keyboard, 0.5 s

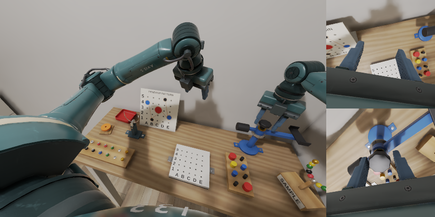R 395 356 343, 0 100 0, 75 0 -66, 47. L 120 247 399, 32 87 37, 75 1 -66, 62. Base. Head 33 39. Camera 514, 0 63 78, 100 0 0

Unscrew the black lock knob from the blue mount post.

R> a1 r1 e47
